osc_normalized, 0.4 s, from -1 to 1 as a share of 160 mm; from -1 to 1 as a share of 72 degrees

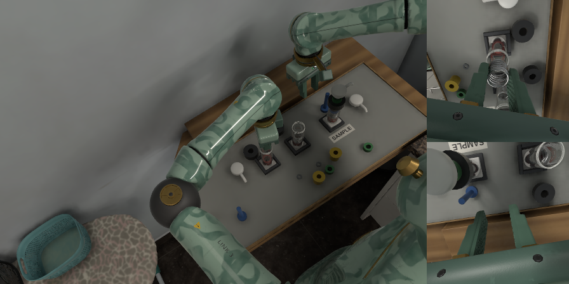R 533 -142 170, -11 0 -99, -6 100 1, 31. L 472 49 171, -1 1 -100, 94 -35 -1, 26. Base. Camera 113 248 978, 48 -9 -87, -50 -84 -19

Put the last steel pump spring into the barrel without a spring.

[-0.038, -0.228, -0.018, 0.002, 0.027, -0.224, 0.45, 0.001, -0.006, -0.001, 0.000, 0.000, 0.000, 0.60, 0.000, 0.000, 0.000]
